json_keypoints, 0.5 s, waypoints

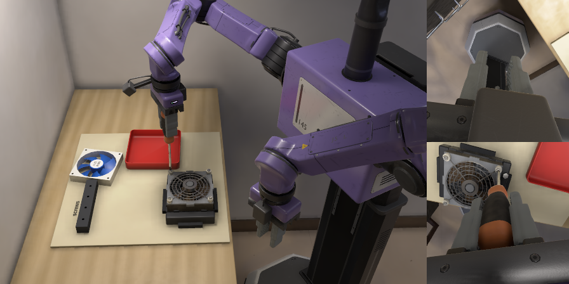R 430 -219 230, 0 0 -100, -3 -100 0, 30. L 370 157 183, 0 0 -100, 24 -97 0, 27. Camera 783 638 948, -38 -67 -64, -88 48 2
{"right": {"points": [430.5, -219.1, 349.6, 430.8, -193.7, 229.7, 429.4, -243.5, 229.5]}, "left": {"points": [369.8, 157.5, 303.1, 375.5, 134.9, 183.1, 364.2, 180.0, 183.1]}}

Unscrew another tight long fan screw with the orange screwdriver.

{"right": {"points": [430.8, -219.8, 363.5, 429.4, -199.1, 243.6, 431.3, -239.3, 243.4]}, "left": {"points": [370.3, 157.5, 302.8, 375.9, 135.0, 182.8, 364.6, 180.1, 182.8]}}
